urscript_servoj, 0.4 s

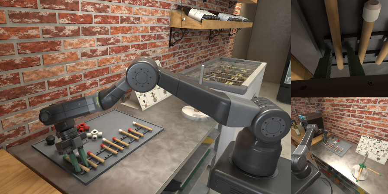R joints -33 79 31 16 95 31, 596 347 27, -49 0 -87, 0 -100 0, 26. Torso joints 539. Base. Camera 18 759 577, 54 -76 -35, -81 -59 5
servoj([-0.5780, 1.3789, 0.5402, 0.2757, 1.6582, 0.5402])
rq_move(196)
set_torso([0.539])
set_base([0.000, 0.000, 0.0000])

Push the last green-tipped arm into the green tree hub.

servoj([-0.5780, 1.3809, 0.5375, 0.2754, 1.6601, 0.5408])
rq_move(255)
